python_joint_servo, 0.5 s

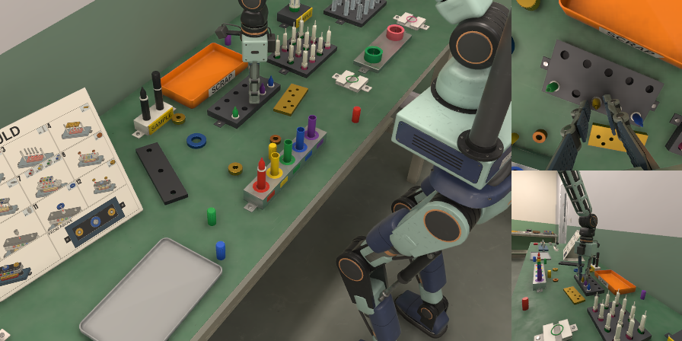R joints -11 43 12 101 -13 37 -15, 504 171 48, 0 0 -100, 71 -71 0, 27. Torso joints 373. Base. Camera -387 1126 1051, 48 -52 -70, -73 -68 1
arm.servo_j([-0.187, 0.757, 0.207, 1.759, -0.229, 0.653, -0.265])
arm.gripper.move(0.027)
torso.move(0.373)
base.move(0.000, 0.000, 0.000)

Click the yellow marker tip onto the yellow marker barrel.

arm.servo_j([-0.193, 0.763, 0.202, 1.763, -0.232, 0.639, -0.259])
arm.gripper.move(0.007)
